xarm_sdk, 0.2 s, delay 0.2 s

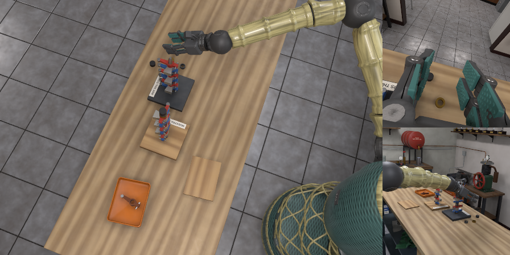R 1011 -335 175, 86 -1 -50, -1 -100 0, 47. Camera 689 436 1364, 9 -36 -93, -94 -35 4
arm.set_servo_cartesian([1011.1, -335.4, 174.6, -180.0, -59.8, -0.7])
arm.set_gripper_position(357)

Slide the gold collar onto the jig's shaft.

arm.set_servo_cartesian([1022.2, -355.3, 82.7, -180.0, -59.9, -0.6])
